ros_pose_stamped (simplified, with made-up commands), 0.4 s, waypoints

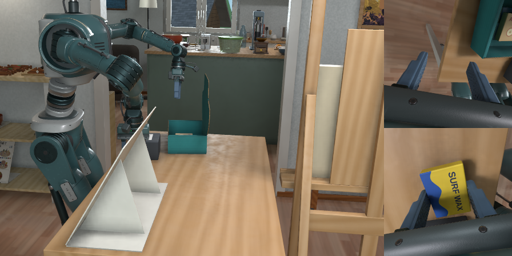R 260 -182 42, -1 0 -100, -100 -2 1, 54. L 416 328 163, -3 -25 -97, -12 -96 26, 60. Base. Camera 414 -1687 590, 4 96 -28, 100 -3 2
right_pose: {position: {x: 0.2600, y: -0.1824, z: 0.0417}, orientation: {x: 0.716, y: -0.698, z: -0.003, w: 0.003}}
right_gripper: {position: 0.0545}
left_pose: {position: {x: 0.4162, y: 0.3278, z: 0.1632}, orientation: {x: 0.990, y: -0.062, z: -0.007, w: 0.129}}
left_gripper: {position: 0.0602}
base: {forward: 0.0000, left: 0.0000, turn_left: 0.000}

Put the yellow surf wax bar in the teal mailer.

right_pose: {position: {x: 0.2658, y: -0.1753, z: 0.1184}, orientation: {x: 0.716, y: -0.699, z: -0.002, w: 0.004}}
right_gripper: {position: 0.0506}
left_pose: {position: {x: 0.4162, y: 0.3279, z: 0.1633}, orientation: {x: 0.990, y: -0.062, z: -0.007, w: 0.129}}
